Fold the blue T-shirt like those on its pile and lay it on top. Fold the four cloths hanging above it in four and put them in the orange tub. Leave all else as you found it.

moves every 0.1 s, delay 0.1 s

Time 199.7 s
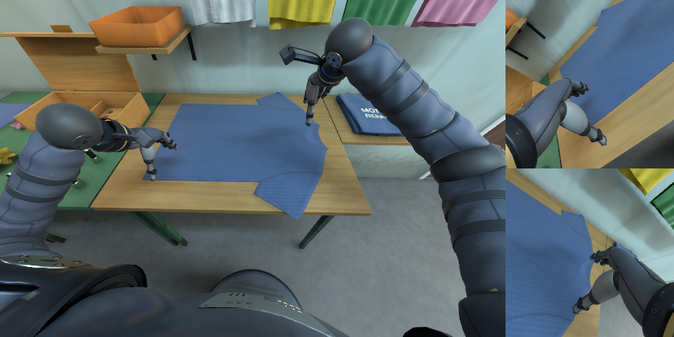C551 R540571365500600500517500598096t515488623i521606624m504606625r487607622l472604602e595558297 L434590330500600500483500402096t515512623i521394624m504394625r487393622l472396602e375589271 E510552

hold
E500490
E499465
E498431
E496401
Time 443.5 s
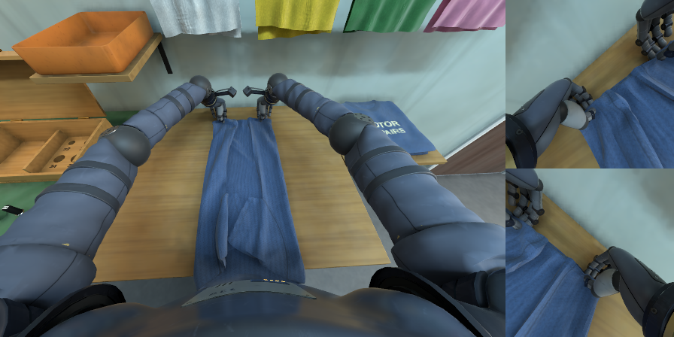C554 R508624409494599489480510598001t517544620i520559624m504561624r488560621l473562609e554565321 L464624407507599490490490401002t516457620i521440624m504439623r488439622l472437609e428567314 E497554

R501501499t500506498i500493498m500496499r500497500l500497500 L500501498t501494498i500507498
R500501498t500507498i500493498 Lr500502500l500502500
Rl500498500 L500502499t501494498m500502500r500502500
R500501498t500508497i500492497m500497499r500498500 L500502498t501493498i499508498m500503500l500501500
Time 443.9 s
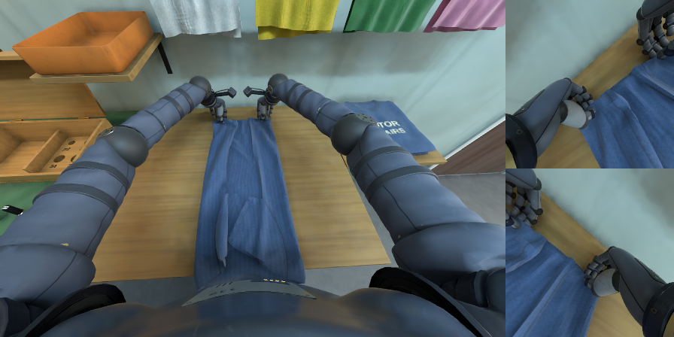C554 R508624408494599489481510598000t517545621i521558624m504558624r488557621l473558609e556565321 L464624406507599490490490401001t516456620i521440624m504441624r488442622l472440609e427568314 E497554

Rl500498500 Ll500501500
R500502499 L500502498t501492498r500501500l500502500
Lt501492497i500509497m500503499r500502500
Lt501491497i500510497l501502500
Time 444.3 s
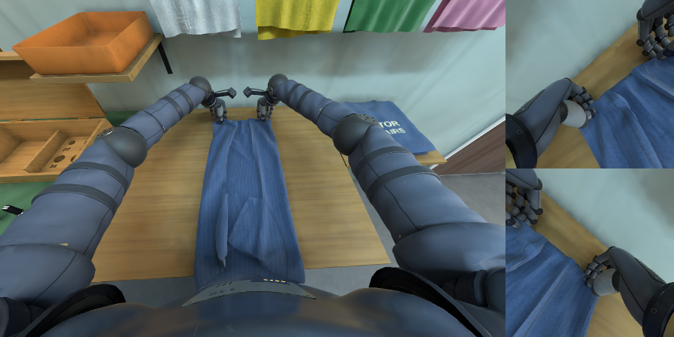C554 R508624408494599489481510598000t517545621i521558624m504558624r488555621l473556609e557565321 L464624406507599490490490401000t516455621i521440625m504442624r488443622l472441609e426568313 E497554

Rt500508497i499491498 Lr500502500
Rr500499500 Ll500502500
Rm500497500 Li499510497m500503499
Rt500509497i499491497m500496500l500499500 Lt502491496r500501500
Rt500510496m500496499r500499500
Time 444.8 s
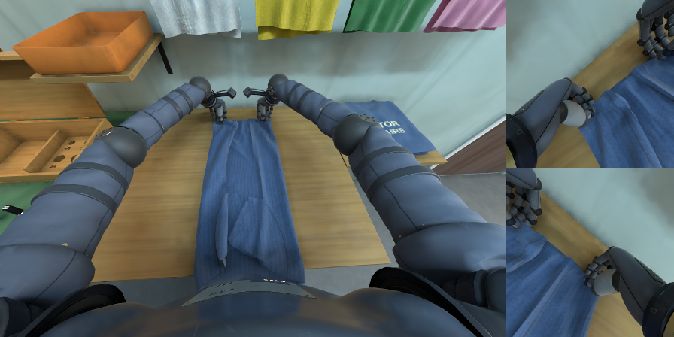C554 R508624408494599489480510598000t517544621i521557625m504557624r488554621l473556609e557565321 L464624406507599490490490401000t515455621i521441625m504443624r488445622l472444609e426568313 E497554

Ri500490497r500498500 L499503500i499511496m501503499r500501500
Rt501511496l500499500
R501502500m500496499
Ri499490496l500499500
Ri499489496r500499500l500499500
R500500500t500512495m501496498l500499500 L499501499500500500500
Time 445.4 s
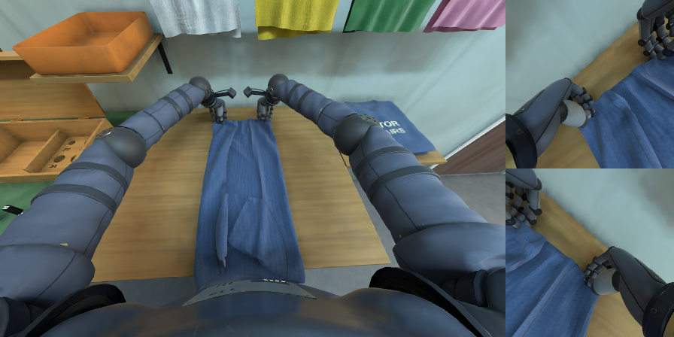C554 R508624408494599489481510598000t517545622i521557625m504556625r488552621l472554609e557565321 L464624406507599490490491401000t515455621i521441625m505444624r488446622l472444609e426568313 E497554

R500498498501500500500l500499500 L499498498501500500500
R500493497502500500500 L500493497502500500500
R501489496503500501500 L500489496503500499500m500503499l500501500
R501486496504500501500e517493500 L500486496504500499500
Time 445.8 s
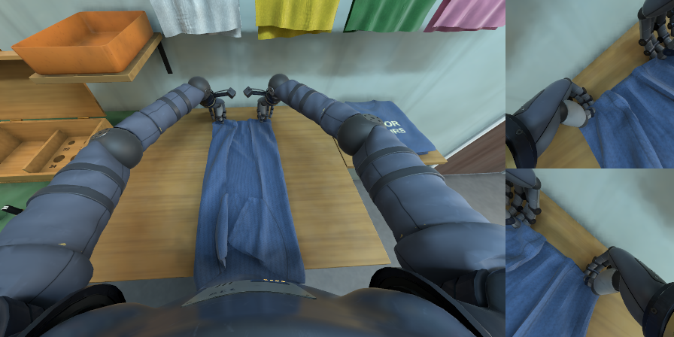C554 R508622407494599491480508598000t517545622i522557625m505555624r488552621l472553609e562565320 L464622404507599492490493401000t515455621i521442625m505444624r488446622l472444609e421568312 E497554

R501486496504500501500e516492500 L500486496504500500500
R500487496503500501500 L500487496503500500500t502490496e487493497
R500490496502500501500 L500489496502500499500
R500492497502500500500 L500491497502500499500m500503499r500501500
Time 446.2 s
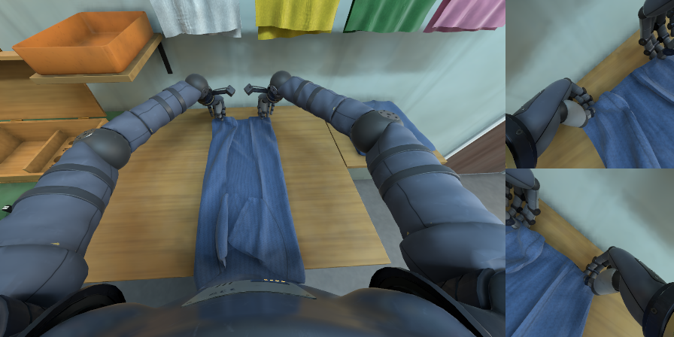C554 R509617405493600496480503598000t517545622i522557625m505555624r488552621l472553609e567563320 L464617403507600497490497401000t515455621i521442625m504444624r488446622l472445609e417567311 E497554

R501493498502500500500 L500494498
L500497499501500500500
hold
hold
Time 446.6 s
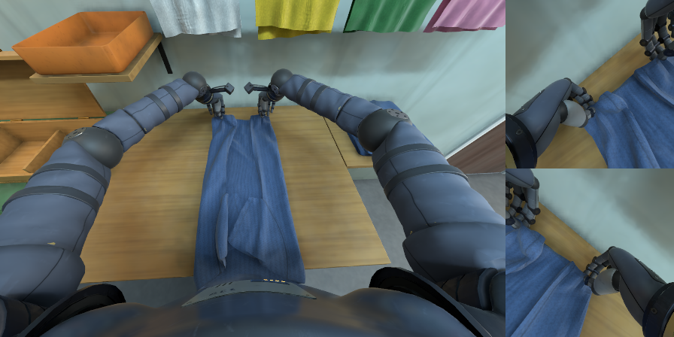C554 R509614405492600498480500598000t517545622i522557625m505555624r488552621l472553609e569562320 L464614402508600499490500400000t515455621i521442625m504444624r488447622l472445609e414566310 E497554

L500500500
hold
R500499499 L500499499
R500497498501500500500 L500497498501500500500
R501495496502500500500 L499495496502500500500
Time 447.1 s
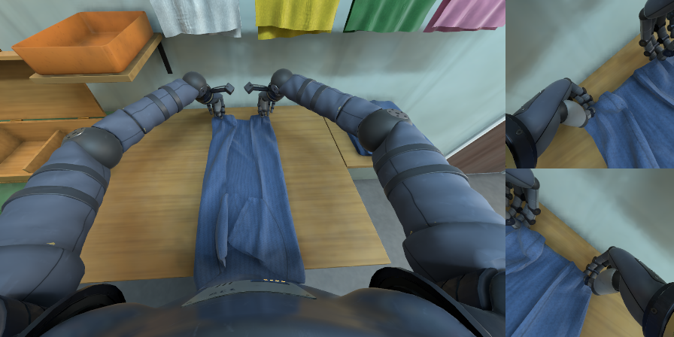C554 R509614404492600498480500598000t517545622i522557625m505555624r488552621l472553609e569562320 L464614402508600499490500400000t515455621i521442625m504444624r488447622l472445609e414566310 E497554

R502493494503500501500 L499493494503500500500
R502491493503500501500 L499491492503500500500
R502490493503500501500 L499490492503500500500
R502491492503500501500 L498490492503500499500
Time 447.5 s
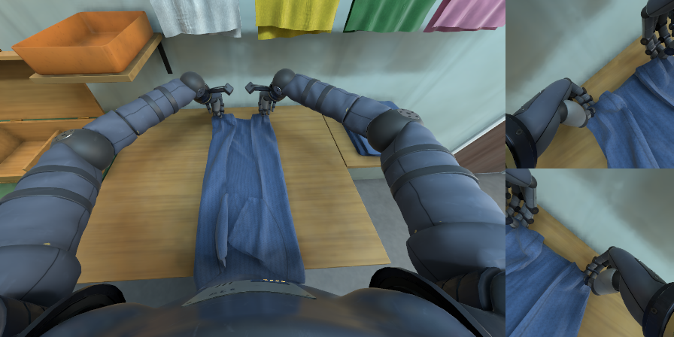C554 R509611402491600503481496598000t517545622i522557625m505555624r488552621l472553609e574561319 L464611400508600504490504401000t515455621i521442625m504444624r488447622l472445609e410565309 E497554

R502492493503500500500 L499492493503501499500
R501493494503500500500 L499493494503500500500
R501494495 L499494496502500500500
R501497496501500501500 L499496497501500500500
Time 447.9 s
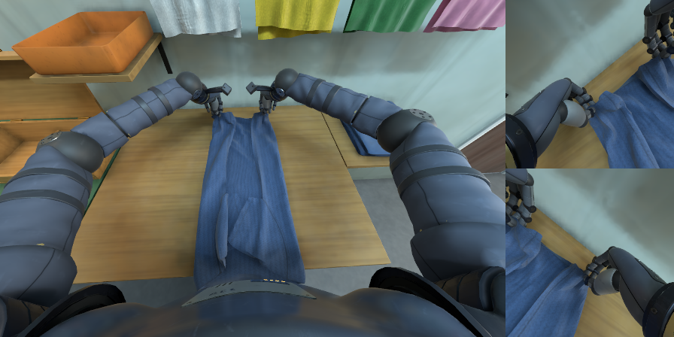C554 R510608399491599507481491598000t517545622i522557625m505555624r488552621l472553609e579560317 L463608397508599508490509401000t515455621i521442625m504444624r488447622l472445609e405565307 E497554

R501498499
hold
R500500500
hold
hold
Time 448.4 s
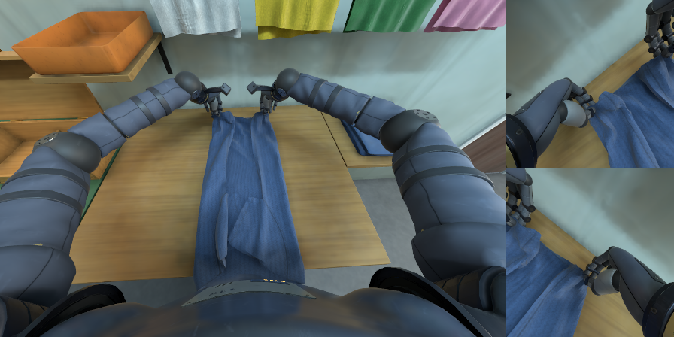C554 R510607399490599508481490598000t517545622i522557625m505555624r488552621l472553609e580560317 L463607397509599509490509401000t515455621i521442625m504444624r488447622l472445609e404565306 E497554

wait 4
R499503501498500499500 L501502502
R498506503496500499500 L501506505498500500500
R497510505493500499500 L501510508496500500500
R497514507492500498500 L501512509495500500500
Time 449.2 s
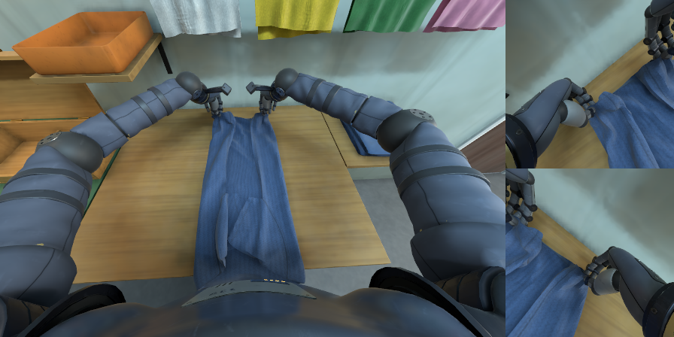C554 R510609400491600504481495598000t517545622i522557625m505555624r488552621l472553609e576561318 L463609398509599506490507401000t515455621i521442625m504444624r488447622l472445609e407565308 E497554

R497516507492500498500 L502513509495500501500
R498516506492500498500 L501513509496500501500
R499515505492500498500 L501513508496500500500
R500515505493500499500 L500513506496500500500
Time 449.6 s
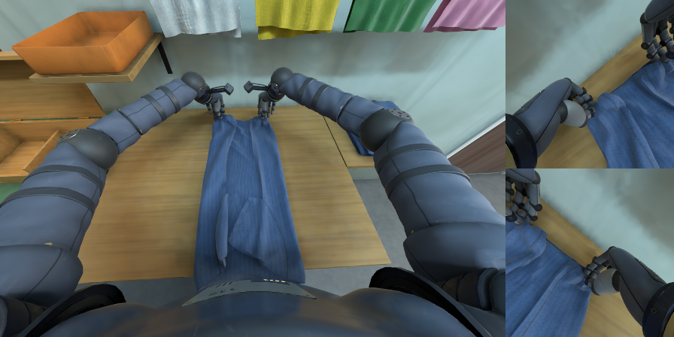C554 R509615402493599492480506598000t516545622i522557625m505555624r488552621l472553609e569562320 L464614401508600500490501401000t515455621i521442625m504444624r488447622l472445609e412566310 E497554

R500514504495500499500 L500511504497500501500
R500513503496500499500 L500509503498500501500
R500509502 L501507502
R501506502499500499500 L500505501499500500500
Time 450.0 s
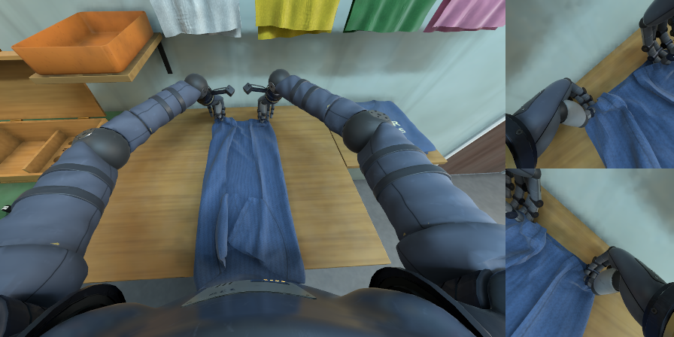C554 R509621403495598483480516597000t516545622i522557625m505555624r488552621l472553609e560563320 L464618403507600495490496401000t515455621i521442625m504444624r488447622l472445609e418567311 E497554

R501503501 L500502501
hold
hold
hold
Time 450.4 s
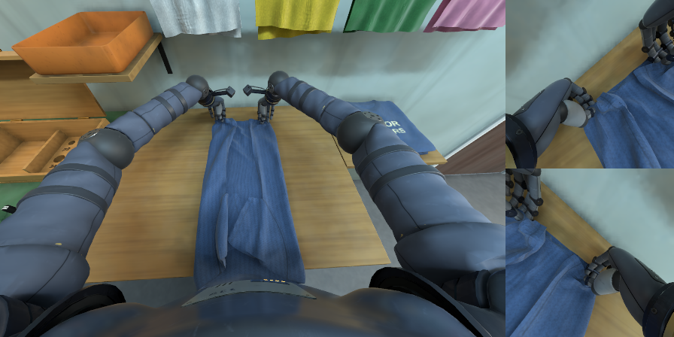C554 R509623404496598482480517597000t516545622i522557625m505555624r488551621l472553609e558564321 L464620404507600494490495401000t515455621i521442625m504444624r488447622l472445609e419567312 E497554

hold
R500500501t500510496m500497499
R500500502t500508497i499491497
R499500503t500504499i499493498m500499500r500502501l500502500
R498500503t499495501i499499499m500503500r500507501l500506500
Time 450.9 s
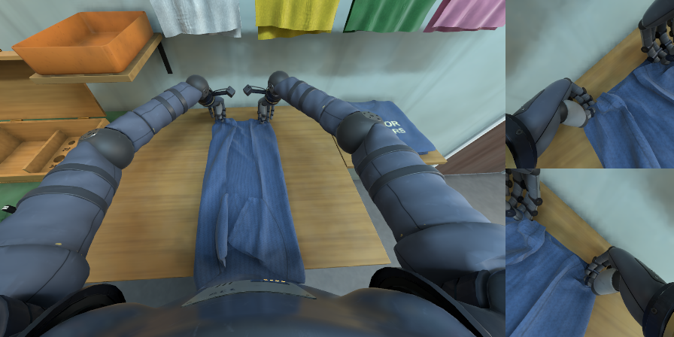C554 R509623404496598482481517597000t516545622i522557626m504555624r488551621l472553609e557564321 L464620404507600494490495401000t515455621i521442625m504444624r488447622l472445609e419567312 E497554

R499500503t499489503i499503500m500506501r500509500l501507500
R499500503t499488503r500508500l500507500
R499500503t499488502i500507501m499506501r500509500l500508500
R499500503t500495500i500504500r500507500l500505500
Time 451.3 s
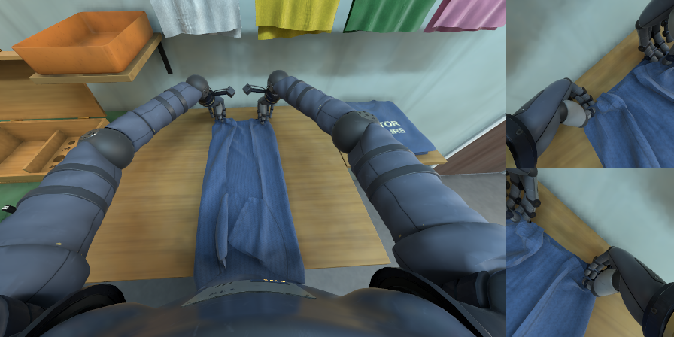C554 R508623405496598482481517597010t515534625i521559625m504560625r488560621l473561609e554564321 L464620404507600494490495401000t515455621i521442625m504444624r488447622l472445609e419567312 E497554

Rt500495499i500507499m499507500r500510500l500506500
R500501502t500499499m500505500r500506500l500502500
Rt500495500i500508500m500508500r500508500l500505500
R500501501i500505501m500507501l500503500
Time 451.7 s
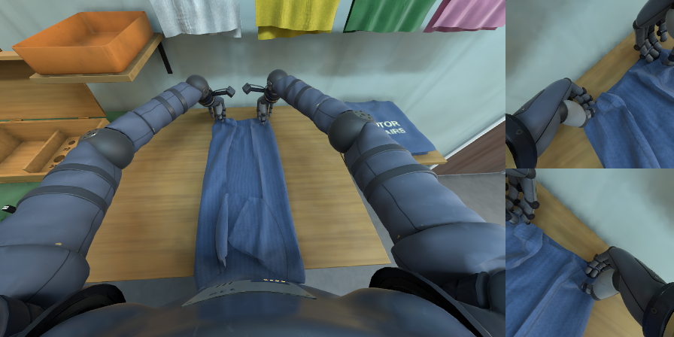C554 R508623406496598482481517597020t515530624i521565625m504565625r488568621l472567609e553563321 L464620404507600494490495401000t515455621i521442625m504444624r488447622l472445609e419567312 E497554

Rm500507501
hold
R500503500r499501501
R500504500499500500500r499500501
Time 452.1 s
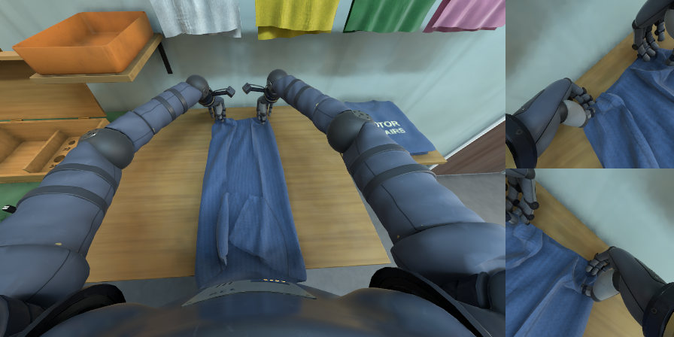C554 R508623407496598482481516597028t515526624i521569625m504570625r488572621l472570609e552563321 L464620404507600494490495401000t515455621i521442625m504444624r488447622l472445609e419567312 E497554

R500505500m500503501r499499501
Rt500501500m500504501l500498500
Rt501506499i500498500m500501501r500494500l500497500
R501505500t501510498i500496499m500499500l500497500
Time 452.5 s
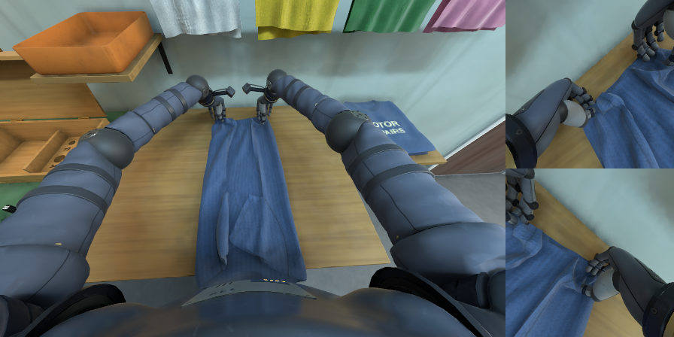C554 R508623407496598482481517597026t515528624i521568625m504569624r487570622l472569609e551563321 L464620404507600494490495401000t515455621i521442625m504444624r488447622l472445609e419567312 E497554

Rt501510498i500495499r501495500l500498500
Rt500505499r501496500l500498500
Rt500499500i500499500m500501501
Rr500498500l500498500 L500500500
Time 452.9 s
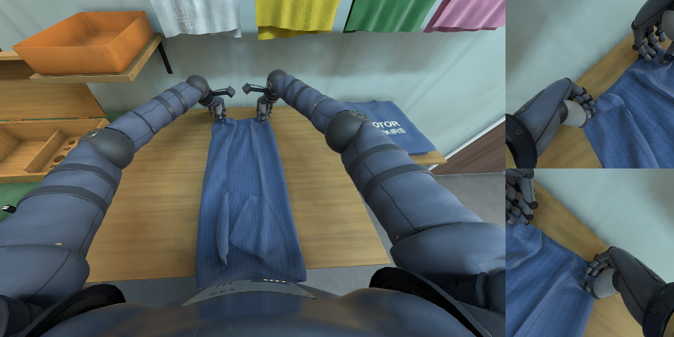C554 R508623407496598482480517597014t516536622i521564624m504566624r488564621l472566609e551563321 L464620404507600494490495401000t515455621i521442625m504444624r488447622l472445609e419567312 E497554

Rt500497501
Rt500498501i500501501
Rt500498501r500499500
Rl500499500
Rt500499500r500498500
Rm500501501
R501504498t500498500r500501500l500501500
Rt500497501m500500502r500504500l500504500
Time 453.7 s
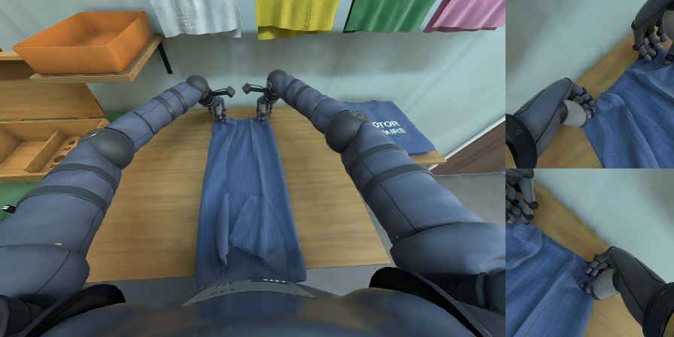C554 R508623407496598482480517597018t515532624i521564625m504566624r488562621l472564609e551563321 L464620404507600494490495401000t515455621i521442625m504444624r488447622l472445609e419567312 E497554

R501504497m500499502
R501505497t500500501i500499500r500502500l500501500
R501505497t500504499m500501500r500496500l500496500
R501505497t501512497i500495499m500499500l500495500
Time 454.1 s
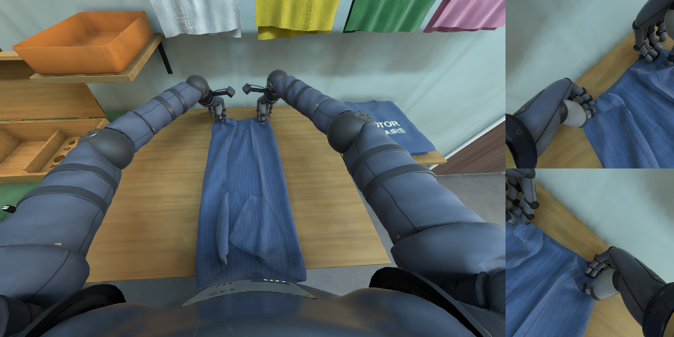C554 R508623406495598482480516597020t515529625i521564625m504564625r488565621l472567609e553564321 L464620404507600494490495401000t515455621i521442625m504444624r488447622l472445609e419567312 E497554

R501505497t501518494i500491498m500497499r500496500l501496500
Rt501517494i500491497m500497499
R501504497i500493498m500498500r500498500l500498500
Rm500499500
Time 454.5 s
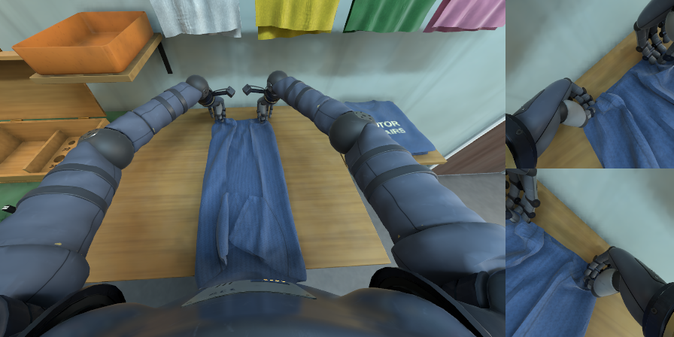C554 R508624406496598482480517597000t516545620i521557624m504561623r488559621l473562609e554564321 L464620404507600494490495401000t515455621i521442625m504444624r488447622l472445609e419567312 E497554

R501503497
Rt501505498i499494498m500499500r500499501l500499500
R501503498l500498500
R501503497
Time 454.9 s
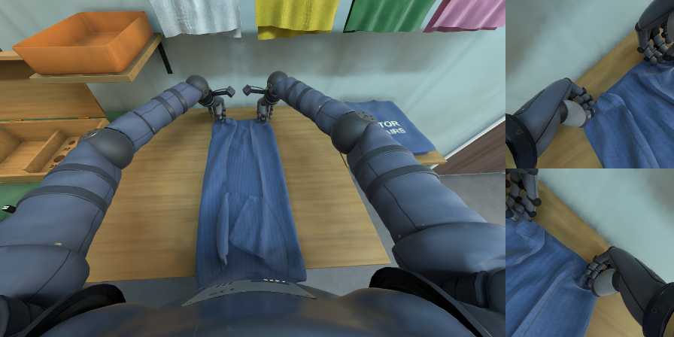C554 R508624405496598482480517597000t515547619i521557624m504559623r488557621l472560609e555564321 L464620404507600494490495401000t515455621i521442625m504444624r488447622l472445609e419567312 E497554

Rt502506498i500494498m500499500
R501503497
hold
Ri500493498m500499500r500499500
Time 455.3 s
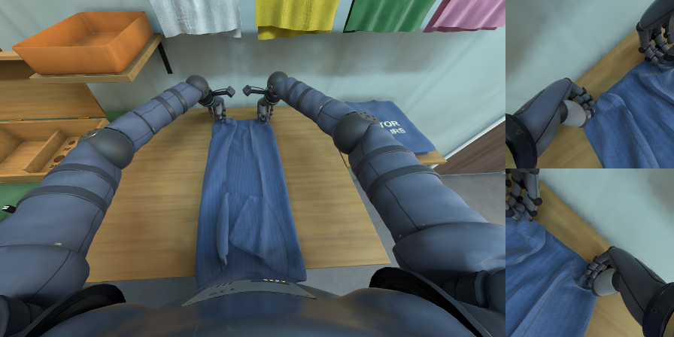C554 R509624404496598482480517597000t515547619i521557624m504559623r488557621l472559609e556564321 L464620404507600494490495401000t515455621i521442625m504444624r488447622l472445609e419567312 E497554

Rl500499500
hold
Rt502505499i499493498m500499501
hold
Rt502506498m500499500l501499500
Rt502507498i500492497m500498500r500499500l501498500
hold
Rm500498500r500499501
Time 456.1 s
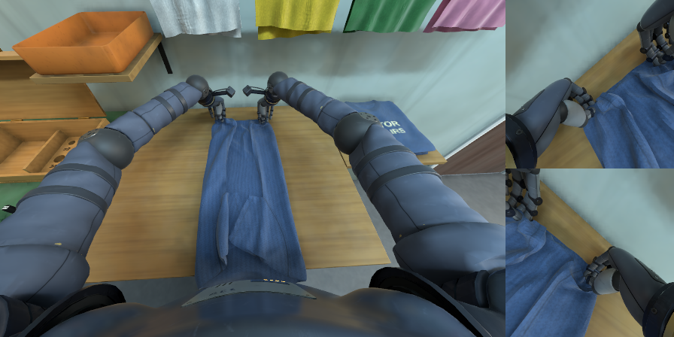C554 R509624404496598482480517597000t514550620i521555624m504556624r488554621l473556609e557564321 L464620404507600494490495401000t515455621i521442625m504444624r488447622l472445609e419567312 E497554

Ri499492497r500499501l500499500
Rt503507497m500498499
hold
Rl500499500
R501500499500500500500m500498500e505497499 L500499500
R501497498502500501500e511496501 L500497499
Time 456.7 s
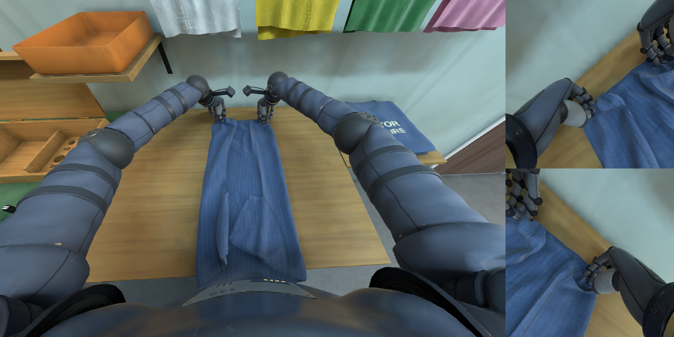C554 R509624404496598482480517597000t514549620i521555624m504556623r488553622l473555609e557564321 L464620404507600494490495401000t515455621i521442625m504444624r488447622l472445609e419567312 E497554

R501492497503500501500 L500495497501500500500
R501486496504500501500r500499500 L499493495502500500500
R501483495505500501500 L499491494502500500500
R500484495506500501500 L499490493503500499500e486495497
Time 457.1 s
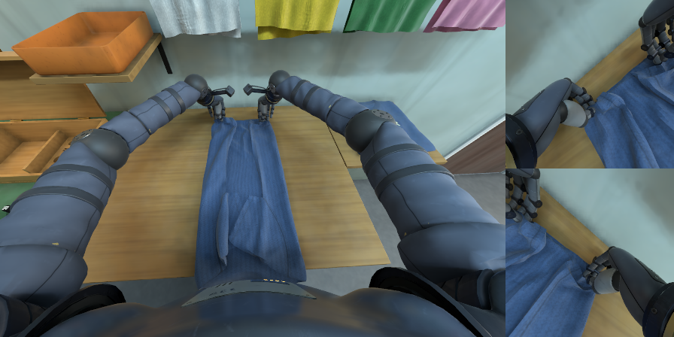C554 R509619403494599487480511597000t514550620i521555625m504556624r488553622l473555609e563563320 L464618402507600496490497401000t515455621i521442625m504444624r488447622l472445609e416567311 E497554

R500485495506500502500i499491497 L499489493503500499500
R501485494506500502500 L499489493503500500500
R501485492507500501500t501493504i500497501m500497501r500495500l500495500 L500488492504500500500
R502486491507500501500 L500487491505500499500
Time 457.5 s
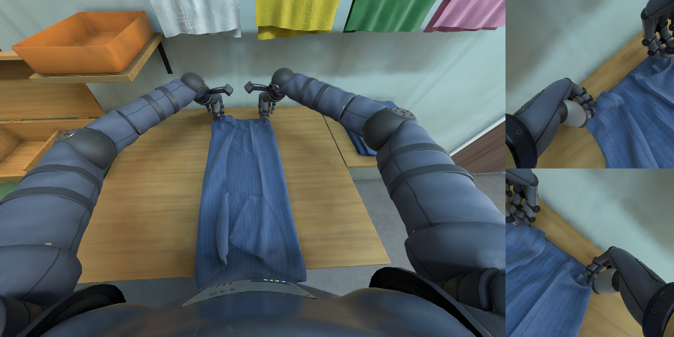C554 R509613401492600497480502598000t514549620i521555625m504556624r488552622l473554609e571561319 L464613400508600501490502401000t515455621i521442625m504444624r488447622l472445609e411565309 E497554

R502488492506500502500t501495504i500495500m500496501r500499500l500499500 L499488491504500499500
R501490493505500502500t501498501i500496499m500499500 L499490492504500500500
R501494495504500501500t501503499i500495498m500499499 L500493494503500500500
R501497497t501504498i500495498m500499499
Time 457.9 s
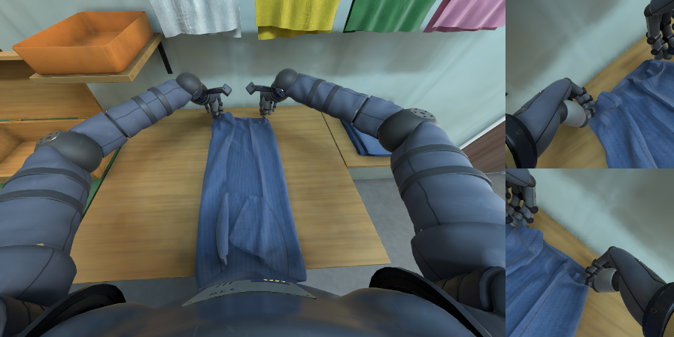C554 R510608398490599506480492598000t514543624i521553626m504553625r488550622l472552609e579560317 L463608396508599508490509401000t515455621i521442625m504444624r488447622l472445609e405565307 E497554

R500500499 L501499500
hold
R500500500i499496499 L500500500
Rm500499500
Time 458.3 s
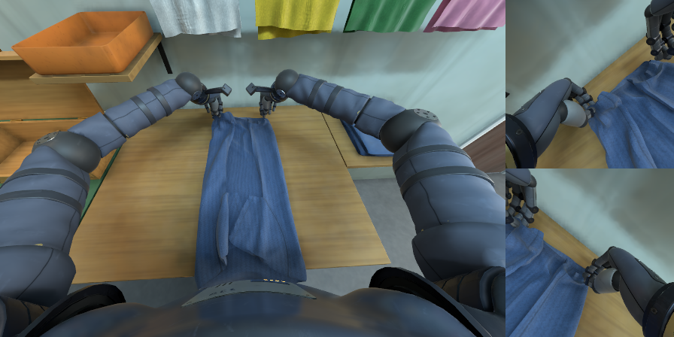C554 R510607398490599507480491598000t514543624i522552626m504553625r488550622l472553609e580560317 L464607396509599508490509401000t515455621i521442625m504444624r488447622l472445609e404565306 E497554

hold
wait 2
Rt501500500i500499499m500501500r500502500l500502500
Rt501496500i500502499m500503500r500505500l500505500
Rt501494501i500505500m500504500r500506500l500506500
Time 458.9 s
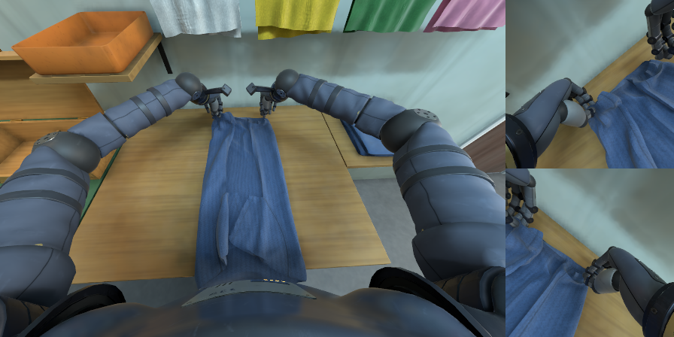C554 R510607398490599507480491598000t514543624i521552626m504553625r488551622l472554609e580560317 L463608396509599508490509401000t515455621i521442625m504444624r488447622l472445609e404565306 E497554

Ri500504500
hold
Rt500496500i500504500m500504500r500504500l500504500
R499500501
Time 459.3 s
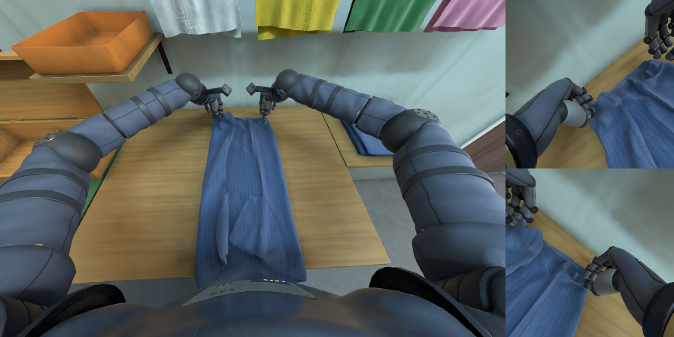C554 R510607398490599507480491598004t515537625i521556625m504556625r488557622l472559609e580560317 L463608396509599508490509401000t515455621i521442625m504444624r488447622l472445609e404565306 E497554

R499501502t500495500i500505500m500505500r500505500l500505500
R499501502499500500500t500496500i500504500m500504500r500504500l500504500
R500502502t500495500i500505500m500505500r500505500l500505500
R499502503499500499500t501495500i500505500m500504500r500505500l500505500
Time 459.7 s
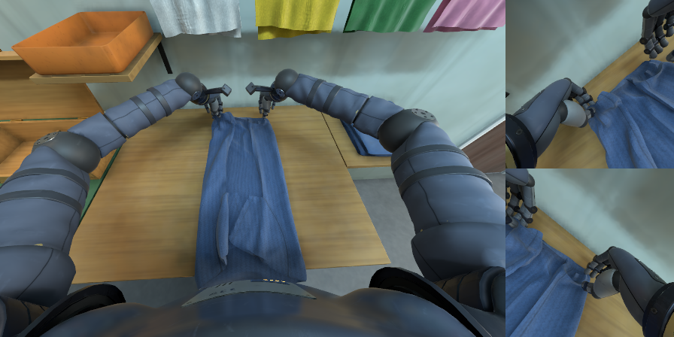C554 R509608399490599506480492598015t514532624i521562625m504562625r488562622l472565609e579560317 L463608396509599508490509401000t515455621i521442625m504444624r488447622l472445609e404565306 E497554

R499503503498500499500t501495500i500504500m500504500r500505500l500504500
R499503503t500495500i500505500m500505500r500505500l500505500
R499503503499500499500t500495500i500504500m500505500r500504500l500504500
R499504503498500499500t500494500i500505500m500505500r500505500l500505500
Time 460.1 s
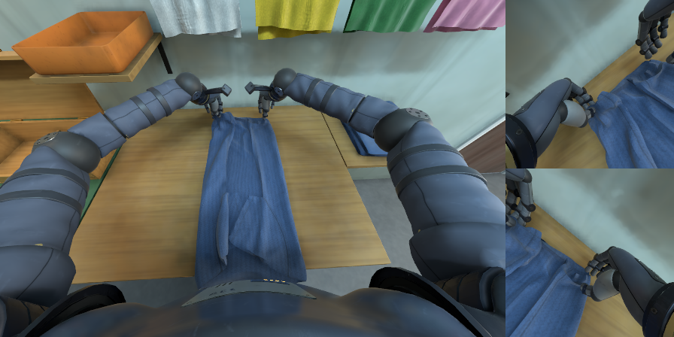C554 R509609400491600504480494598027t515526624i521568625m504568625r488569622l472570609e577560318 L463608396509599508490509401000t515455621i521442625m504444624r488447622l472445609e404565306 E497554

R499504504498500500500i500504500m500504500l500504500
R498504504498500500500t500494500i500506500m500505500r500505500l500506500
R498505504498500499500m500504500r500504500
R498506504497500499500t500495500i500505500m500505500r500505500l500505500
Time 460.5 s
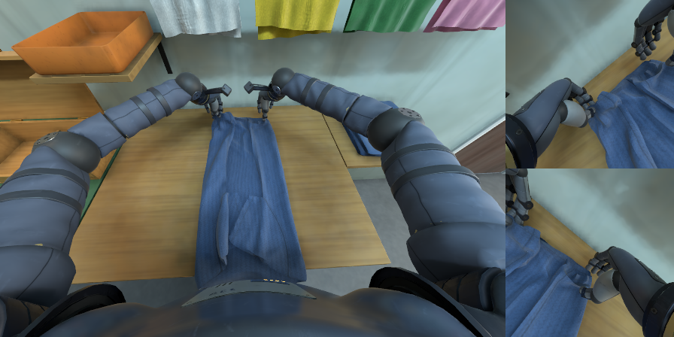C554 R509611401492600501480498598039t515520624i521574625m504574625r488574622l472577610e574561319 L463608396509599508490509401000t515455621i521442625m504444624r488447622l472445609e404565306 E497554

R498508505497500499500r500504500
R499511506497500498500
R498514506497500498500
R499516504498500499500t500499500
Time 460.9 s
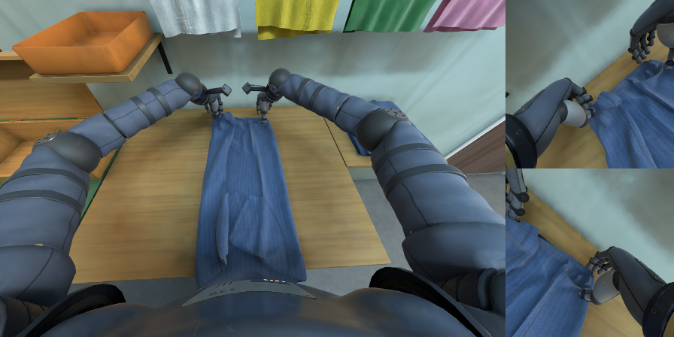C554 R508615404495600496480503598046t515516624i521578625m504578625r488578622l472580610e568562320 L463608396509599508490509401000t515455621i521442625m504444624r488447622l472445609e404565306 E497554

R499516502499500500500
R500514500
R500512500
R500509500
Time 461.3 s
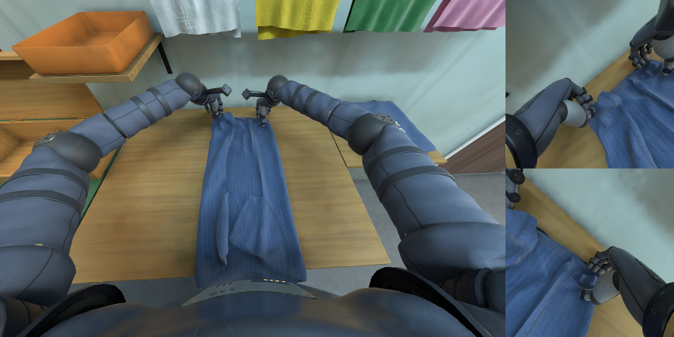C554 R508622404495600494480505598047t515516624i521578625m504578625r488579622l472580610e564565320 L463608396509599508490509401000t515455621i521442625m504444624r488447622l472445609e404565306 E497554

R500506500
hold
Rm501501501
Ri500501500m501502501
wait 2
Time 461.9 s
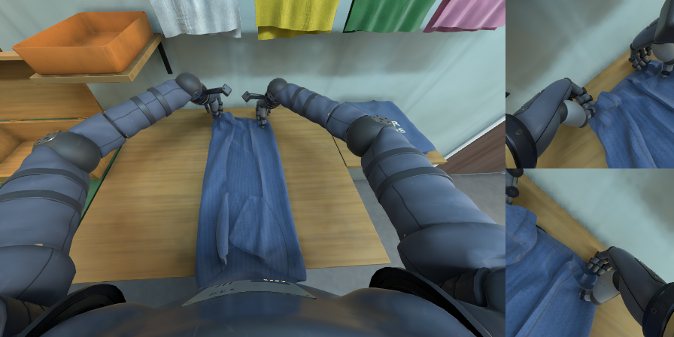C554 R508623405495600495480504598047t515515624i521578625m504577625r488579622l472580610e564566320 L463608396509599508490509401000t515455621i521442625m504444624r488447622l472445609e404565307 E497554

Rt500502500i499500500m500501501r500499500
Rt500505500i500498500m500500501r500494500l500494500
Rt501509499i500496500m500499500
Rt501511499i500494500m500498500r500495500
Rm500497500r500496500l500497500
Rt500504499m500497500r500496500l500497500
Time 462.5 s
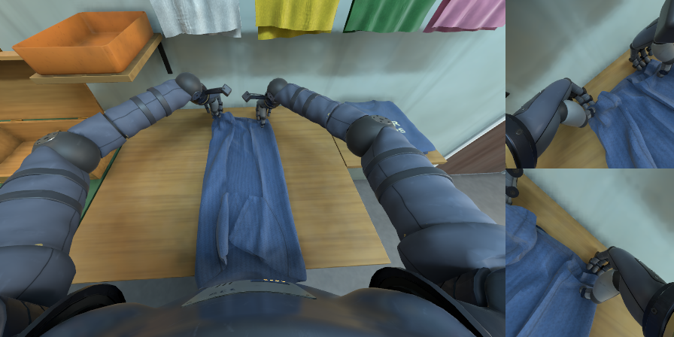C554 R508623405495600495480504598037t516523624i521574625m504576625r488573622l472575610e564566320 L463608396509599508490509401000t515455621i521442625m504444624r488447622l472445609e404565306 E497554

Rt500501500i500497500m500497501r500496500l500496500
R501504498t500499500r500498500l500498500
Rt499495501i500499500m500500501r500503500l501503500
Ri500501500m500499501
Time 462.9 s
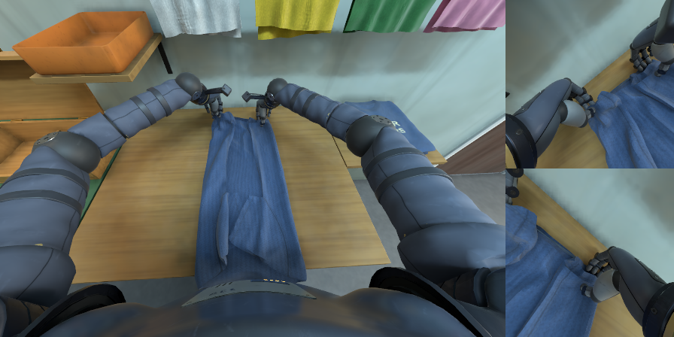C554 R508623405495600495480504598031t516526624i521571625m504572625r488569622l472571610e564566320 L463608396509599508490509401000t515455621i521442625m504444624r488447622l472445609e404565306 E497554

Rt499498501i500499500r500501500l500501500
Rt500503500i500498500r500495500l500495500
R501504498t501509498i500495499m500498499
Rt501513497i500493498m500497499r500495500l500495500
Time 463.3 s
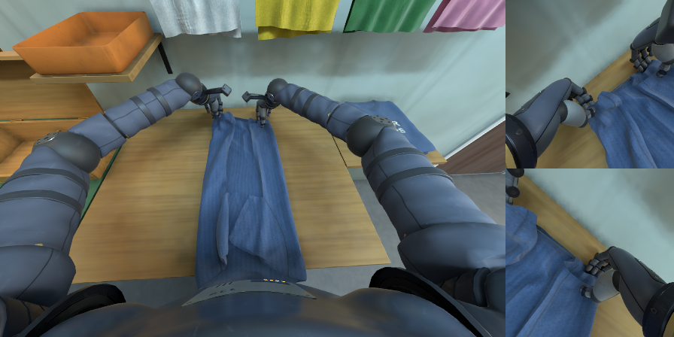C554 R508623405495600495480504598033t515523624i521571625m504571625r488570622l472572610e564566320 L463607396509599508490509401000t515455621i521442625m504444624r488447622l472445609e404565306 E497554

Rt500508498i500495499
Rt500503500i500498500m500499501
Rt500505499i500497500m500498500l500499500
Rr500499500l500498500
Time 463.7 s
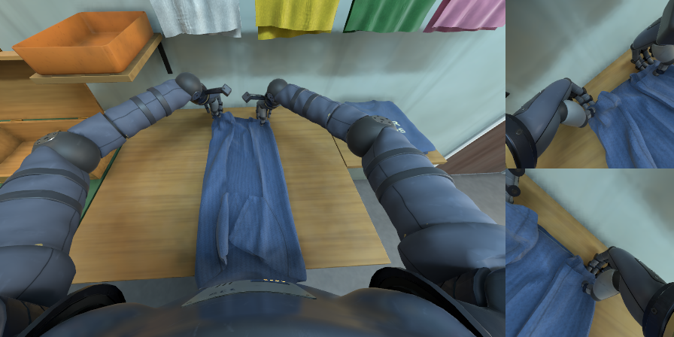C554 R508623404495600495480504598020t516532623i521565624m504569624r488565622l472568610e565566320 L463608396509599508490509401000t515455621i521442625m504444624r488447622l472445609e404565306 E497554

R501503499t501509498i500494499m500496500r500498500
Rr500497500l500498500
Rt501510497i500494499m500496500l500498500
Rt500509497i499495499m500496500r500497500l500497500
